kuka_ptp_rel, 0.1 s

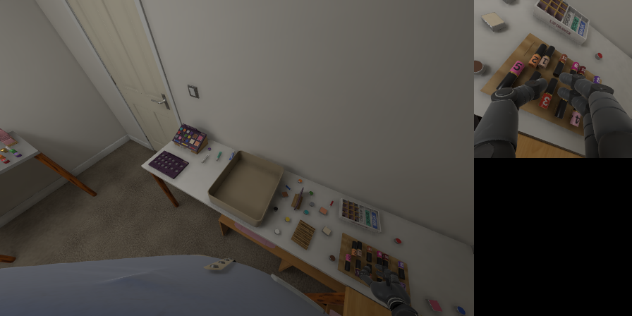R joints 36 82 -119 122 49 -40 135, 404 -550 74, 68 -14 -72, 16 -93 33, 20, tips 0 -22 177, 15 21 178, -15 20 178. Torso joints 935. Base. Camera 125 15 968, 61 22 -76, 33 -95 -1

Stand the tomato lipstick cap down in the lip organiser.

PTP_REL {A1 -1.65, A2 -0.79, A3 -0.38, A4 -0.70, A5 3.64, A6 1.27, A7 0.73}
GRIP(19.5)
